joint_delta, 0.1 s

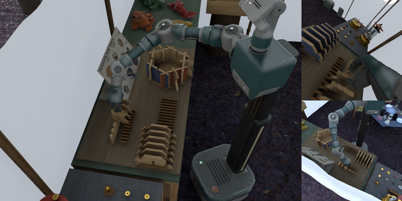R joints 75 49 -98 61 128 -48 -68, 628 -270 982, 0 0 -100, 50 87 1, 21, tips 15 29 125, 23 65 126, 6 65 126, -10 40 66, -21 39 60. Torso joints 859. Base. Camera 739 680 2191, -18 -60 -78, -94 34 -4

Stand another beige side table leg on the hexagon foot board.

R491494504491502503493499t500500500i500500500m500501500r500500500l500500500 B500500500
